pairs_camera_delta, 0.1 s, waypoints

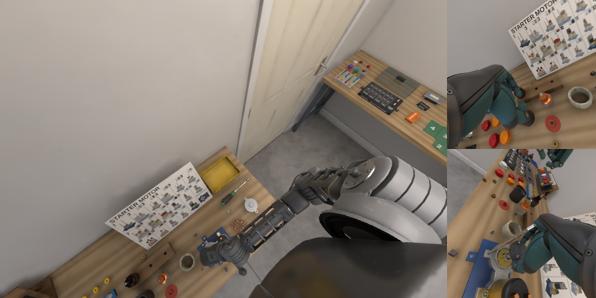R -58 463 774, -6 30 95, -93 32 -16, 27, tips 14 18 124, 15 75 125, 7 45 63, -10 43 56. L -250 569 609, 0 43 90, 75 60 -28, 6, tips 18 -32 107, 18 -62 108, 7 -44 74, -10 -40 66. Base. Camera 1027, 0 -43 -90

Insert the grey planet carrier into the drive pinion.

R: position x=+0 y=+3 z=+7 rotation rx=+0.5 ry=+0.0 rz=+0.1 grip=-15 thumb thumb_x=+2 thumb_y=+21 thumb_z=-4 index index_x=+3 index_y=-20 index_z=-4 middle middle_x=+0 middle_y=-1 middle_z=+0 ring ring_x=+0 ring_y=+0 ring_z=+0 | L: position x=+0 y=+0 z=+0 grip=+1 thumb thumb_x=+0 thumb_y=+0 thumb_z=+0 index index_x=-1 index_y=+0 index_z=+0 middle middle_x=+0 middle_y=+0 middle_z=+0 ring ring_x=+0 ring_y=+0 ring_z=-1 | base forward=+0 left=+0 turn_left=+0.0
